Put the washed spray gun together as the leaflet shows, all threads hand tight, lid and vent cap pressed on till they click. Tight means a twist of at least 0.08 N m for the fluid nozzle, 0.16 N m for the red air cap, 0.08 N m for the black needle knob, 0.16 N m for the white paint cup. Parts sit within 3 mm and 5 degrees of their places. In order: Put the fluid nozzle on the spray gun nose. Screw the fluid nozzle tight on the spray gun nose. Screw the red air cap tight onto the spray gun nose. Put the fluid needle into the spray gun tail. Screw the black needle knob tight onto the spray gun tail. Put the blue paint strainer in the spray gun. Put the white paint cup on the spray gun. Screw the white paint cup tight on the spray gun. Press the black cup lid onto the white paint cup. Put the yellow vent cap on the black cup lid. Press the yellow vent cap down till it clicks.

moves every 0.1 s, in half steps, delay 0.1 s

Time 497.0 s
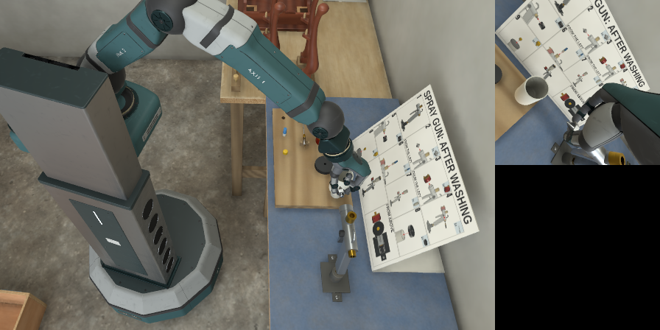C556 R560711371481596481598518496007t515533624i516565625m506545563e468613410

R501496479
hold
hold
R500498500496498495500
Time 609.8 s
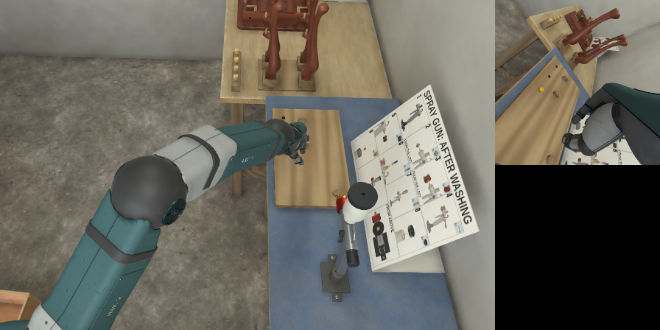C556 R537718404536593491522501598008t516529623i516561624m506544573e468620318

R471592604503488499500i499506501
R474590599503488499500
R479582578503492499500
R485568556503494499500
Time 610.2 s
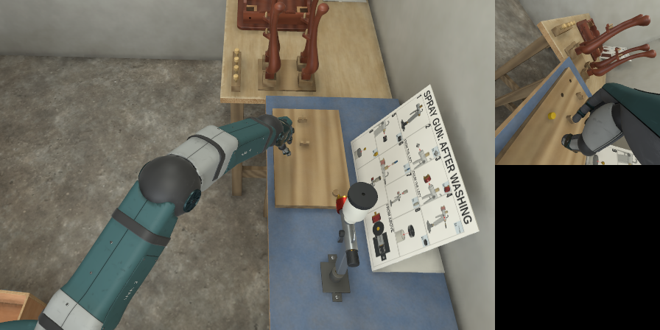C556 R532737424536593494514501599014t515526624i515567625m507544574e470640333

R493538531
R497514512
R499500502
hold
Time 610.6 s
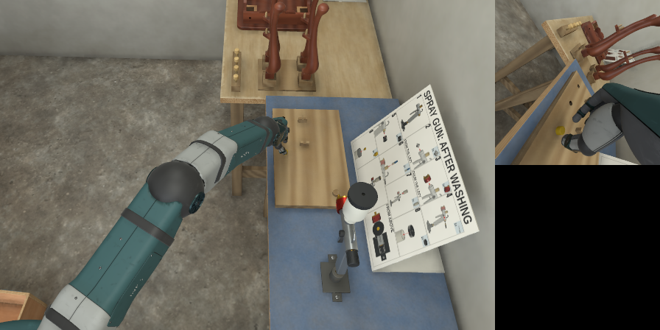C556 R531744430536593496512500599014t515526624i515567625m507544574e470652337

R500502500
R503514499503502499500
R504526498507504500500
R504530498
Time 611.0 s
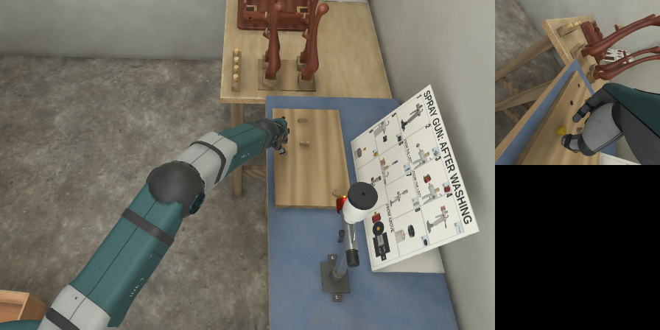C556 R531746430536593497513498599014t515526624i515567625m507544574e471652337

R504526498503502499500
R503514499
hold
R500502500
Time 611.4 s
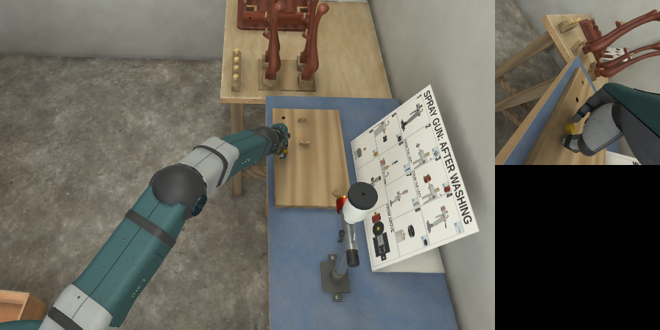C556 R532750429537593499514496599014t515526624i515567625m507544574e471655338

Rt500505500i500495500
hold
Rt500506500i500495500
Rt501505500i501495500
Rt501505500i501495500
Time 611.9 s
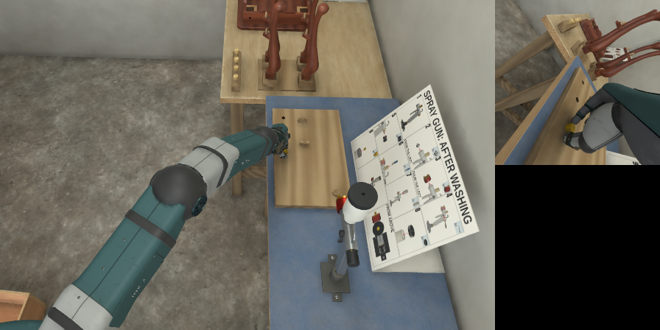C556 R532750429537593498514496599007t514531624i515562626m507544574e471655338

Rt501505500
Rt501505500i500500499
Rt501503499i500496499
Rt501506498i501491498m500500498
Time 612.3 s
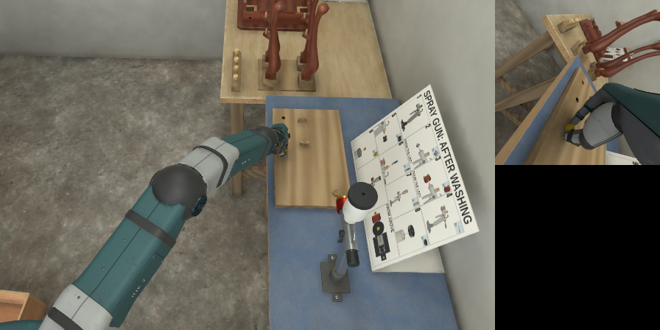C556 R532750429537593498514496599003t514534625i516561626m507544574e471655338

Rt502509496i502487496m500500497
Rt502510497m500500497
Rm500500497
Rm500500497
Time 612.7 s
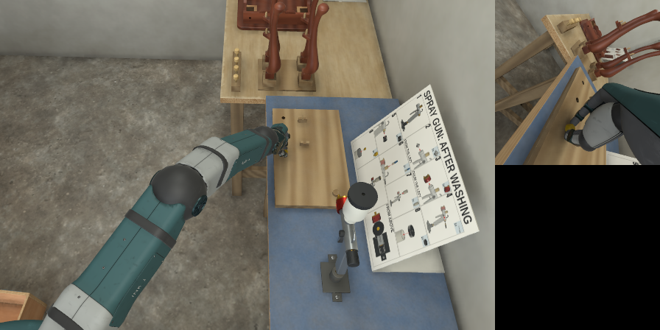C556 R532750429537593499514496599002t515534624i516558625m507544571e471655338

Rm500500497
hold
R500492500m500500497
R501476498
R504448489500502500500t501509497i501491497m500500497
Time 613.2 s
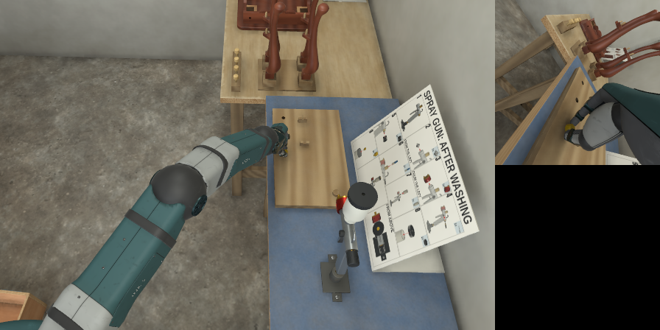C556 R532749429537593498514496599002t515534624i516558625m507544567e471655338

R510420471500504500500t501506498i501494498m500500497
R518402450500506500500i501495499m500500498
R525398431500510500500m500500501
R528398419499512502500i501493498m500500501
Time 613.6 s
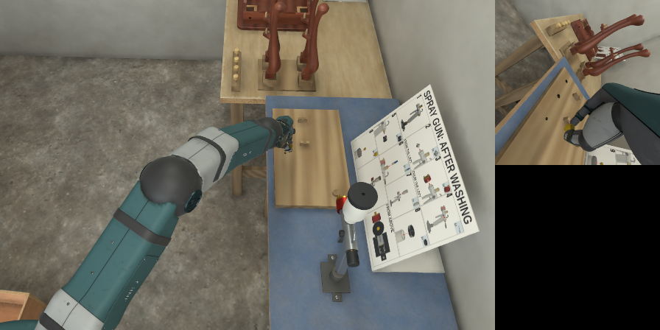C556 R535732422537593498518495598003t515534624i516559626m507544564e470641333

R531398413499512502500t501507498i501492497
R533398410499512502500t501508498i501491497m500501499
R534400408499514502500t501509498i501490497m500501498
R534400408499514502500t501511497
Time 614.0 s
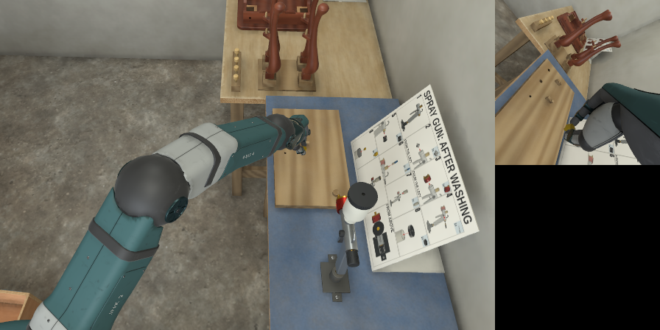C556 R540711404536593495526495596003t515534624i516558625m507545565e468622320

R535402409497514501500i502489497
R536404408497514501500i502489496
R539406404499516502500t501510497
R541410401500518500500
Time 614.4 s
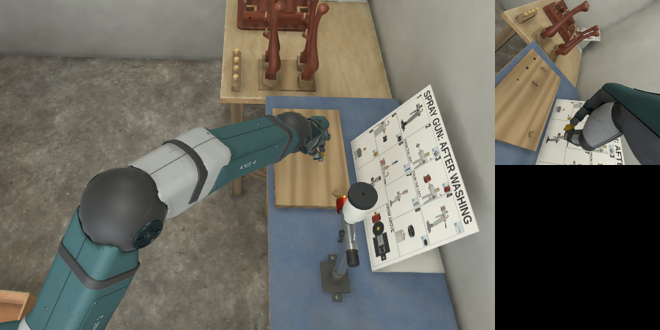C556 R546691385535593491536496593002t515534624i516558626m507545563e464609306

R544414398498518499500
R545420397498518499500
R546430395497518501500
R541452408497516501500
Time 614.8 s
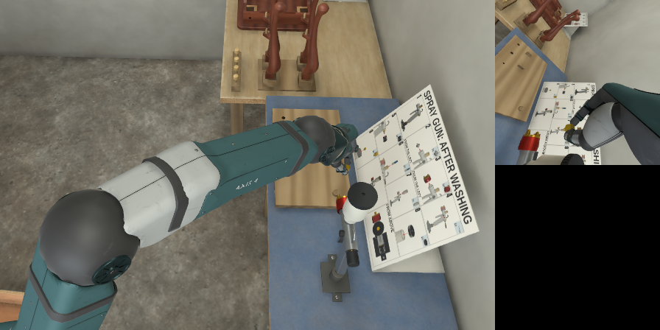C556 R554674364534593487547495588002t515534624i516558625m507545563e459601294

R533484429500512500500
R522506455500508500500
R512506479t501507498i501493498
Rt500504499i500496499m500500501
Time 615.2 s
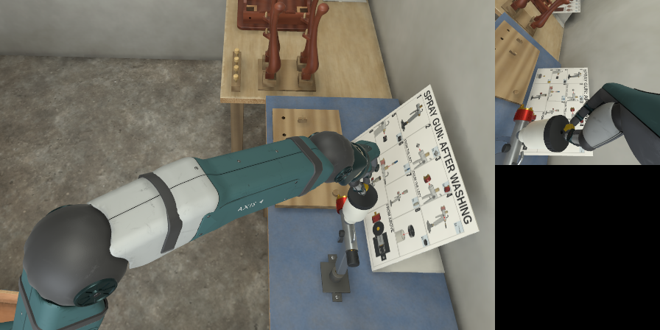C556 R560671352533593484554496584002t515534624i516558625m507545563e458599289

Rt500505499m500499502
R501500498500500500500
Ri501495498m500499502
R501502498
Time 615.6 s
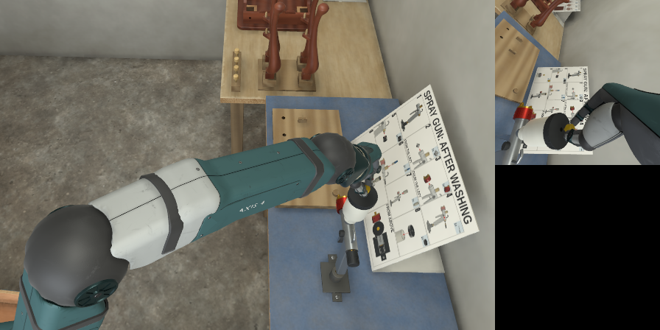C556 R560671351533593483554496584003t514534624i516559626m507544565e458599288

R501512498499502502500
R501520498
R500516500
hold
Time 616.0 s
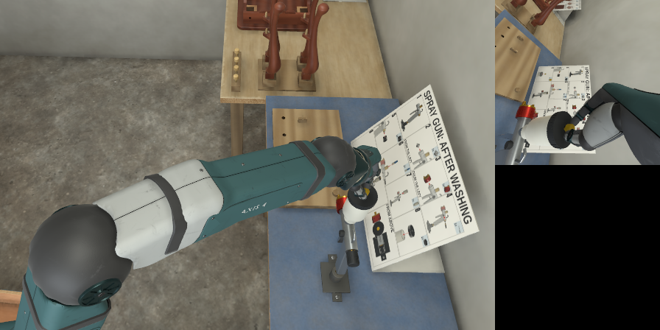C556 R560673351532593483555497584003t514534625i516559625m507544566e458599289

hold
hold
Rt501504499i500496499
Rt500501500i500499500
Rt500499500i500501500
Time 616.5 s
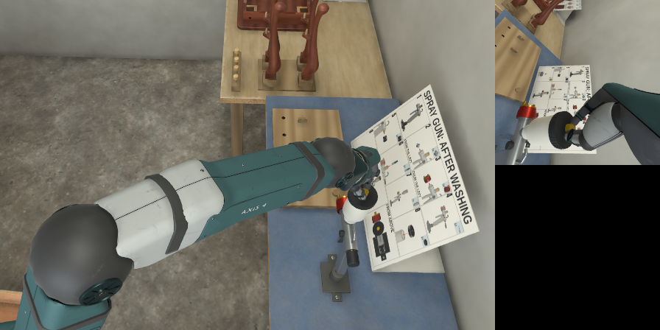C556 R560674351532593483555497584003t514534625i516559625m507544566e459599289

Rt500497500i500503500
Rt500495500i500505500
Rt500494500i499506500m500499503
Ri499504500m500498504
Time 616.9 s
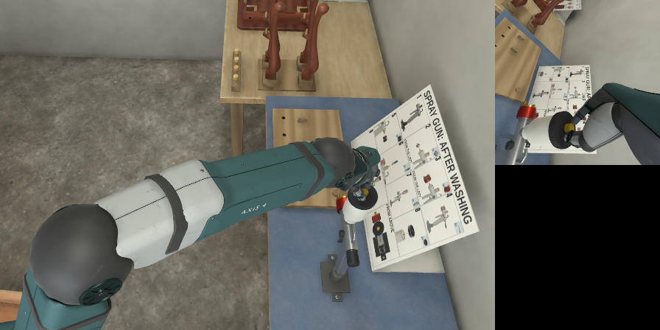C556 R560674351532593483555497584007t514531625i516562626m507544566e459599289

Rt501498500m500498504
Rm500500502
Rm499500502
R500498500
R499488497m500500502
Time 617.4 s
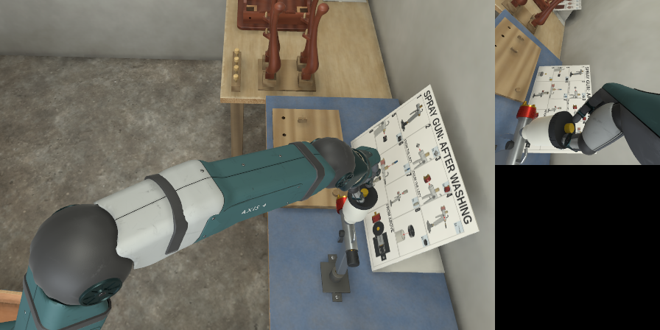C556 R560674351532593483555497584012t515527625i515567626m507542571e459599289

R497476493m500501502
R489480484500502500500
R482492475
R486500480499502502500m500501501
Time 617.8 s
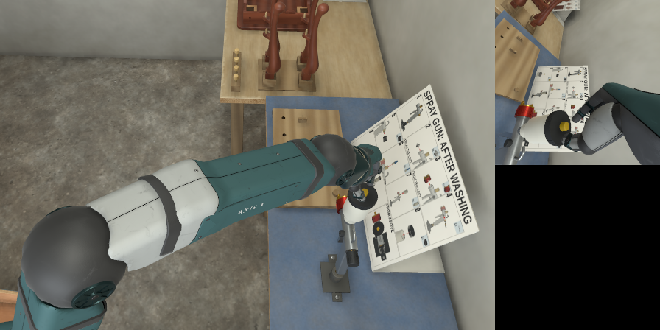C556 R559670350532593483555497583013t515527625i515567626m506542573e457598287

hold
hold
hold
R500516500
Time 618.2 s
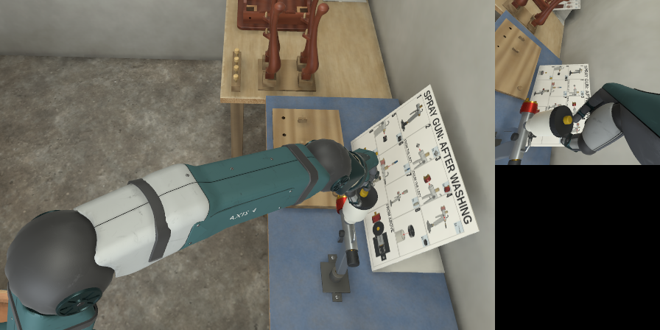C556 R557670347531593482556497583013t515527625i515567626m506543574e455597286

R500528500
R500508500
R499490497
R503486499
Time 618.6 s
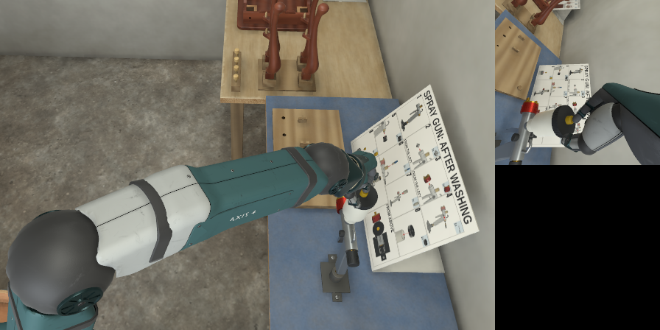C556 R557672347532593483556496583013t515527625i515567626m506543574e455597286

R500490500
hold
hold
R495474497
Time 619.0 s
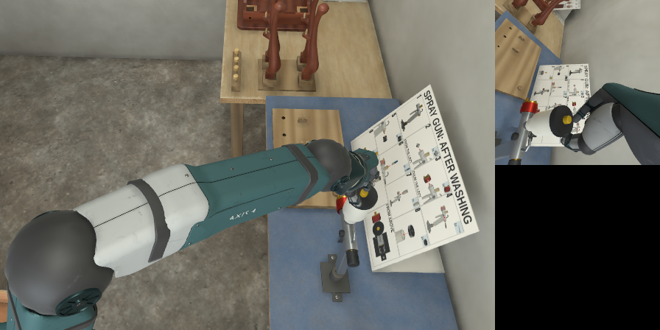C556 R557670347531593482556497583013t515527625i515567626m506543574e455597286

R483448490t500495500i500505500
R459430475t500492500i500508500
R439430461
R436444459i500503500
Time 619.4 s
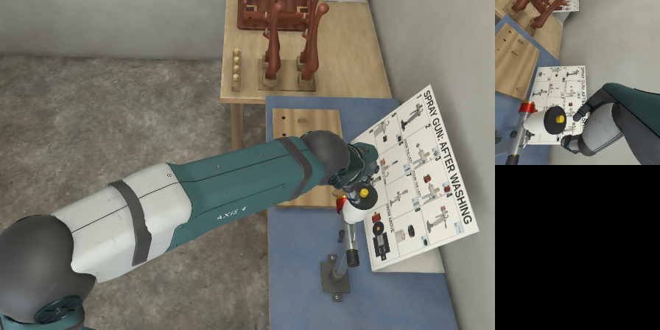C556 R553662345531593482556497583019t515523625i515571626m506543574e449595283

R446462465
R471482483
hold
R500502500
